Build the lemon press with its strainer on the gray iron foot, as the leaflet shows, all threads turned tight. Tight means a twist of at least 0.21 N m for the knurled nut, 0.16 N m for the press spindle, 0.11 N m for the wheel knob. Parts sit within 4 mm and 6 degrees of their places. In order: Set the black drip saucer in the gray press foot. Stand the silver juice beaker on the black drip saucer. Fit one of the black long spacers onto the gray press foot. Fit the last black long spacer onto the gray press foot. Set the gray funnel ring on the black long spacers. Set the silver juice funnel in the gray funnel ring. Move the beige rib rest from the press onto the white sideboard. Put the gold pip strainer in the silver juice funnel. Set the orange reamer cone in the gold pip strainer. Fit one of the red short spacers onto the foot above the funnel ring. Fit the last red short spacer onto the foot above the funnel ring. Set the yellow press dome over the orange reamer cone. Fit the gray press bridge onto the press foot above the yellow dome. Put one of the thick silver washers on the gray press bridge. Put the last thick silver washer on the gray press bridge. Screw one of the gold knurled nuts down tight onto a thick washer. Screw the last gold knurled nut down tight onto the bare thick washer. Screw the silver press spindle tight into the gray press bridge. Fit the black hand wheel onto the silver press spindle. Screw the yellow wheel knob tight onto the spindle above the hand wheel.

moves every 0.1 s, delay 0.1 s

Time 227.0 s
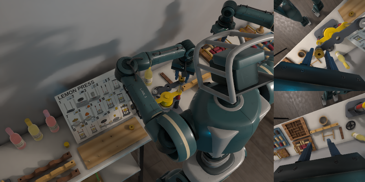C555 R595752501501600499411501454050e662703468 L544765451500600500401500517039e479699414

L500500500500440500500e502490498
L500500500500441500500
L500499500501442500500
L500500500501442500500e503489498
L500500500500442499500
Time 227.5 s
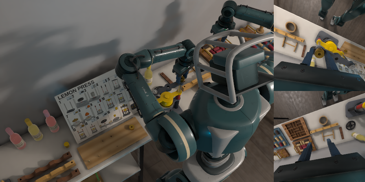C555 R595752500501600499411501454050e662703468 L544765451500600500442500419039e481693413

L501500500500441499500e503488497
L500500500500450500480
L500500499500473500500
L500500500500492500500
hold
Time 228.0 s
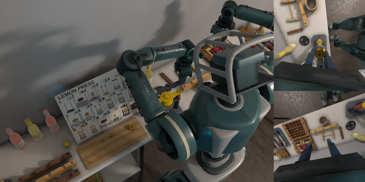C555 R595752500501600499411501454050e662703468 L544765451500600500517500401029e482689412

L500500500500509500500
L500500500500532500500
L500500500500552500500e497509502
L500500500500558500500
L500500500500559500500
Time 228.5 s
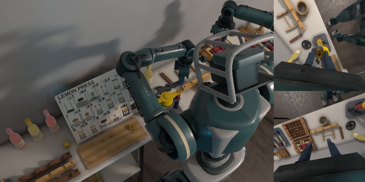C555 R595752501501600499411501454050e662703468 L544765451500600500464500407029e481693413

L500500500500559500500e497510502
L500500500500559500500
L500500500500559500500
L500500500500559500500e498509501
L500500500500559500500
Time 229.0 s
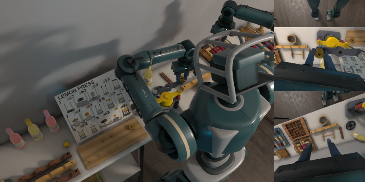C555 R595752501501600499411501454050e662703468 L544765451500600500400500491029e479699413

L500500500500559500500
L500500500500559500500e499506501
L500500500500558500500
L499500500500559500500
L499500500500558500500e499507501
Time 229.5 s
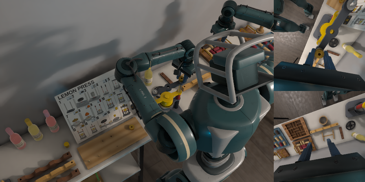C555 R595752500501600499411500454050e662703468 L544765451500600500438500579029e478702414

L499500500500560500500
L499500500500559500500e501503501
L499500500500560500500
L499500501501559500500
L499500501501558500500
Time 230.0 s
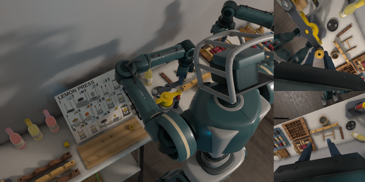C555 R596752500501600499411501454050e662703468 L544765451500600499543500590029e478706414

L499500501500559500500e499503500
L499500501500558500500
L499500501501559500500
L499500501501559500500e499504500
L499500501500558500500
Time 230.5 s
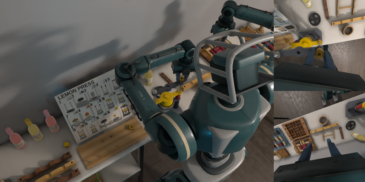C555 R595752500501600499411501454050e662703468 L544765451500600500600500502029e478709415

L499500501500559500500
L499500501500550500500e500501500
L499500501500528500500
hold
hold
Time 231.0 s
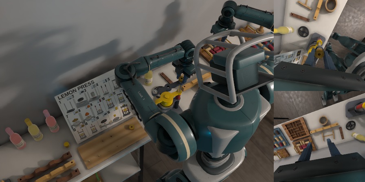C555 R595752500501600499411501454050e662703468 L544765451500600500564500423029e478710415

L499499501500500500510
hold
L500500500
hold
L501500499500498500500
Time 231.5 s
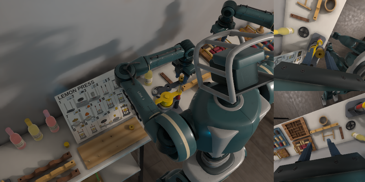C555 R595752501501600499411501454050e662703468 L544765451500600500563500423039e477710415

L500500500500480500500
L500500500500457500500
L500500500500444500500e501495500
L500500500500441500500
L501500500500441500500
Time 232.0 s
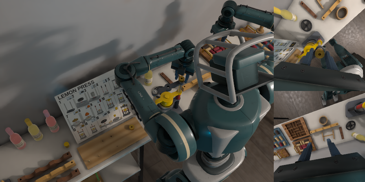C555 R595752500501600499411501454050e662703468 L544765451500600500597500477039e478709415

L500500499500441500500
L500500500500441500500e500493499
L500500500500441500500
L500500500500441500500
L501500500500441500500
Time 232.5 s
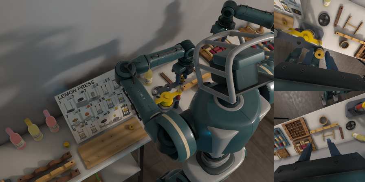C555 R595752500501600499411501454050e662703468 L544765451500600500572500569039e478707414

L500500500500441500500e501491499
L500500500500441500500
L500500500500441500500
L500500500500441500500
L500500500500441500500e501492499
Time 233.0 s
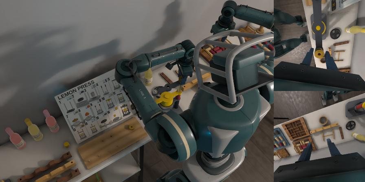C555 R595752500501600499411501454050e662703468 L544765451500600500460500591039e478703414

L500500500500442500500
L500500500500441500500
L500500500500442500500e502492499
L500500500500441500500
L501500500500441500500
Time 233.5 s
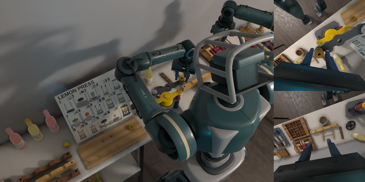C555 R595752500501600499411501454050e662703468 L544765451500600500401500516039e479700414

L500500499500441500500e502490498
L500500500501441500500
L500500500501442500500
L500500500500442499500e503489498
L500500500500441499500
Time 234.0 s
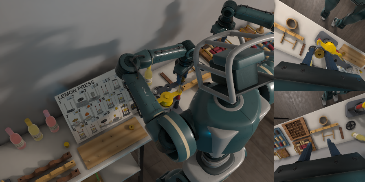C555 R595752500501600499411501454050e662703468 L544765451500600500441500419039e480695413

L500500500500442500480
L500500500500462500500
L500500500500485500500
L500500500500497500500
L500500500500501500500
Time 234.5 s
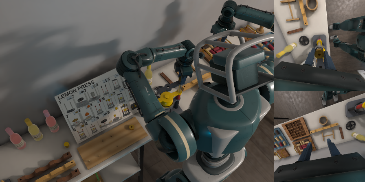C555 R595752500501600499411501454050e662703468 L544765451500600500517500401029e482691412

L500500500500520500500e499501500
L500500500500544500500
L500500500500556500500
L500500500500558500500e497510502
L500500500500559500500
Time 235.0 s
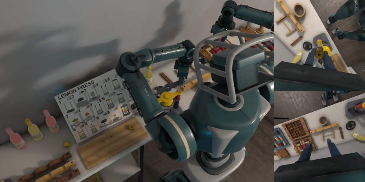C555 R595752501501600499411501454050e662703468 L544765451500600500454500411029e480694413

L500500500500558500500
L500500500500559500500e497509501
L500500500500560500500
L500500500500558500500
L500500500500559500500e499506501
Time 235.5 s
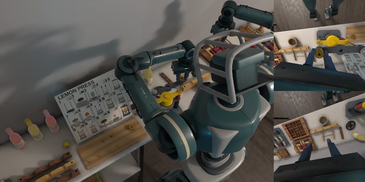C555 R595752500501600499411501454050e662703468 L544765451500600500400500501029e479700414

L500500500500560500500
L500500500500559500500
L500500500500558500500
L500500500500558500500e500505501
L500500500500559500500
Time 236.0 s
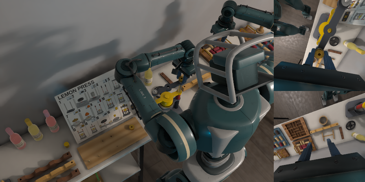C555 R595752501501600499411501454050e662703468 L544765451500600500447500585029e478704414

L500500500500559500500
L500500500500559500500e500505501
L500500500500559500500
L500500500500559500500
L500500500500559500500e499504500
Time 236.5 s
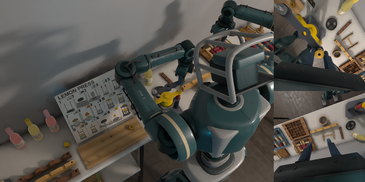C555 R595752500501600499411501454050e662703468 L544765451500600499561500579029e478708415

L500500500501559500500
L500500500501560500500
L500500500500559500500e499504500
L500500500500558500500
L499500500500559500500
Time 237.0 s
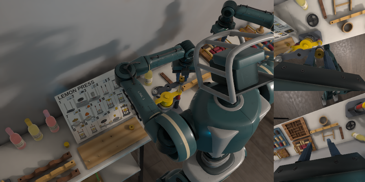C555 R595752501501600499411501454050e662703468 L544765451500600500598500480029e478710415

L499500500500557501500e500501500
L499500500500539501500
L499500500500516500500
hold
hold
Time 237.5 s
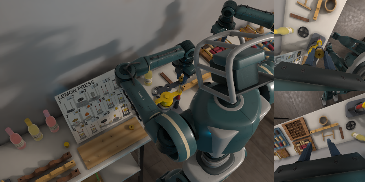C555 R596752500501600499411500454050e662703468 L544765451500600500563500423029e477711415

L499500500500499500510
hold
hold
hold
L501500500500499500500
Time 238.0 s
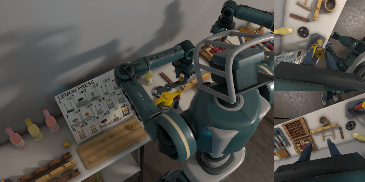C555 R595752500501600499411501454050e662703468 L544765451500600500564500423039e477711415

L501500500500480500500
L500500500500456500500
L500500500500445500500e501495500
L500500500500442500500
L500499500500442500500
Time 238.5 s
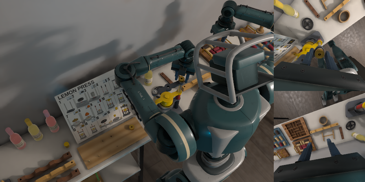C555 R595752500501600499411501454050e662703468 L544765451500600500599500487039e478709415

L500500500500441500500e501495500
L500500500500441500500
L500500500500442500500
L500500500500441500500e500493499
L500500500500440500500
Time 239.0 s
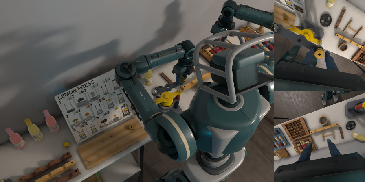C555 R595752501501600499411501454050e662703468 L544765451500600500555500583039e478707414

L501500500500441500500
L501500500500442500500
L500500500500442500500e500494499
L500500500500441500500
L500500500500441500500e500491498
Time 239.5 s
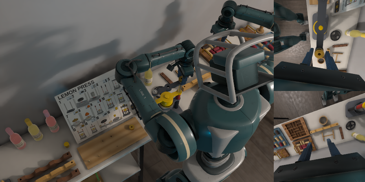C555 R595752501501600499411501454050e662703468 L544765451500600500460500592039e478705414

L500500499500441500500
L500499500500441500500
L500500500500442500500
L500500500500441500500e501489498
L500500500501441500500
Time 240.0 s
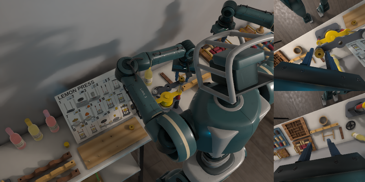C555 R595752501501600499411501454050e662703468 L544765451500600499400500505039e479701414

L500500500501441500500
L500500499500442499500
L500500500500441499500e502490498
L500500500500441500500
L500500500500441500500
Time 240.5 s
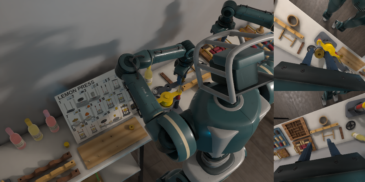C555 R595752500501600499411501454050e662703468 L544765450500600500461500408039e481694413

L500500500500443500480e504488498
L500500500500462500500
L501500500500485500500
hold
L500500500500502500500
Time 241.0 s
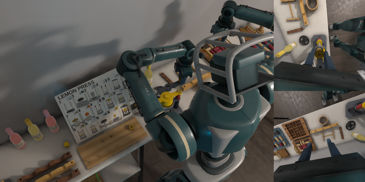C555 R595752500501600499411501454050e662703468 L544765451500600500517500401029e482691412

L500500500500519500500
L500500500500540500500
L500500500500551500500e497508501
L500500500500554500500
L500500500500554500500
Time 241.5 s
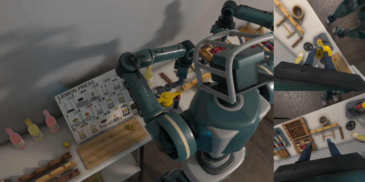C555 R595752500501600499411501454050e662703468 L544765451500600500450500413029e480695413

L500500500500554500500
L500500500500553500500e498507501
L500500500500554500500
L500500500500554500500
L500500500500554500500
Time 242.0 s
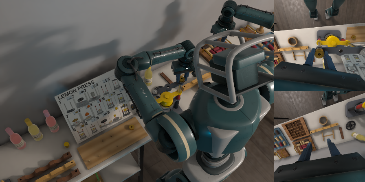C555 R595752501501600499411501454050e662703468 L544765451500600500400500497029e479700414

L500500500500554501500e499506501
L500500500500554501500
L500500500500555501500e500505501
L500500500500554500500
L500500500500553500500e500504501
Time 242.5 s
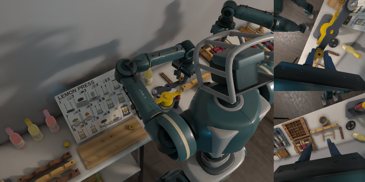C555 R595752501501600499411501454050e662703468 L544765451500600500436500577029e478703414

L500500500500554500500
L500500500500543500500
L500500500500529500500
L500500500500523500500
L500500500500521500500
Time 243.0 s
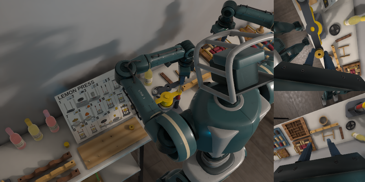C555 R595752500501600499411501454050e662703468 L544766451500600500509500600029e478706414

L500500500500521500500
L500500500500521500500e501498500
L500500500500521500500
L500500500500521500500
L500500500500514500500
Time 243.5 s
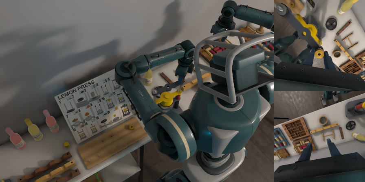C555 R595752500501600499411500454050e662703468 L544766451500600500546500589030e478706414

hold
hold
L500500500500508500500
L500500500500516500500
L500500500500518500500
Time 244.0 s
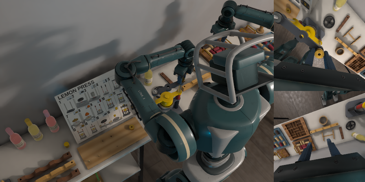C555 R595752501501600499411501454050e662703468 L544766451500600500562500578030e478707414

L500500500500517500500
L500500500500511500500
hold
hold
L500500500500509500500
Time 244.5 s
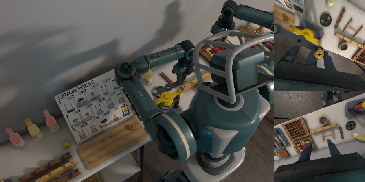C555 R595752501501600499411501454050e662703468 L544766451500600500574500568029e478708415

L500500500500515500500
L500500500500512500500
hold
hold
L500500499500501500513
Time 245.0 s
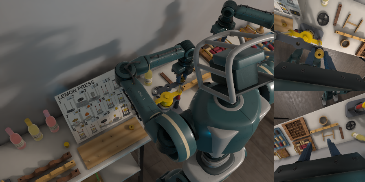C555 R595752500501600499411501454050e662703468 L544766451500600500582500557029e478709415

hold
L500500500
hold
hold
hold
L500491500
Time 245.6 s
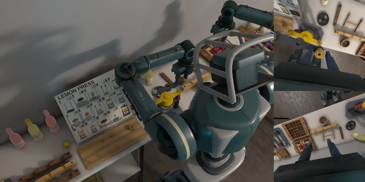C555 R595752500501600499411501454050e662703468 L544766451500600500583500556042e478709415

L499482499500499500514e500486498
L490480495500492500500e491484492
L479484489500485500500e481490486
L468491484500479500500
L462498481500474500500
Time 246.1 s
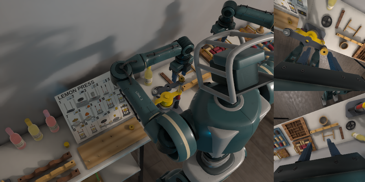C555 R595752501501600499411500454050e662703468 L536757446500600500570500571056e470703409

L460501480500472500500
L460501480500472500500
L460501480499472500500e471496466
L461501480499472500500e474497465
L462502481500472500500
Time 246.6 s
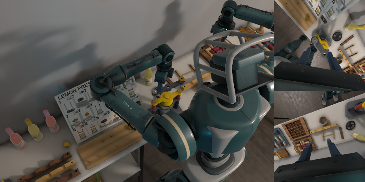C555 R595752501501600499411500454050e662703468 L514758435501600500524500597056e453703390

L464506482500472500500
L467511484499472500500
L471516486499473501500
L476522488499473501500
L479528489500472500500
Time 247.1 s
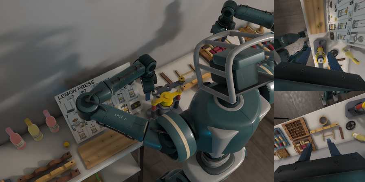C555 R595752500501600499411500454050e662703468 L498764427500600500477500597056e445706375

L483533492500472500500e493513483
L486537493500473500500e495514487
L488541494500472500500e497517491
L489542494500472500500
L489543495500472500500
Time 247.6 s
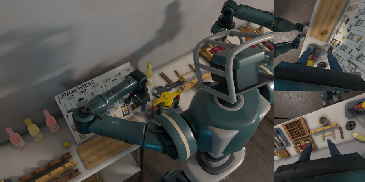C555 R595752500501600499411501454050e662703468 L490783422501600500431501572056e442714366

L489542495500472500500
L489543494500472500500
L489542494500472500500
L489541495500473500500
L490539495500474500500
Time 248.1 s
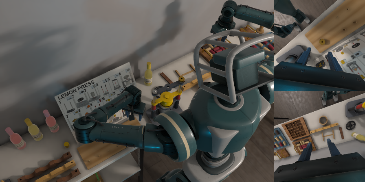C555 R595752500501600499411501454050e662703468 L484809418501600499403501522056e441728362

L492531496500480500500e501512497
L495521497500486500500
L498510499501493500500
hold
hold
